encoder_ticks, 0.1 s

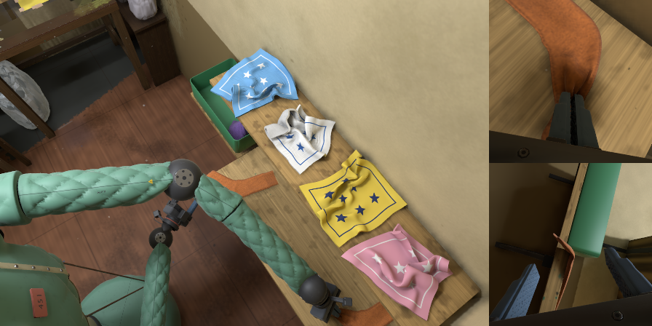R joints 4 12 -54 104 110 29 138, 604 180 775, 89 46 0, -23 44 87, 80. L joints 78 -15 -114 56 -100 32 19, 796 -466 798, 26 -50 -82, -89 -45 0, 3. Torso joints 746. Base. Camera 525 -362 2079, 23 37 -90, 83 -55 -2
2088,2180,1431,3226,3302,2378,3614,80,2939,1875,746,2689,910,2417,2261,3,746,0,0,2048

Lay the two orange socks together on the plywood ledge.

2088,2180,1431,3226,3302,2378,3614,80,2943,1877,747,2694,909,2419,2264,0,746,0,0,2048
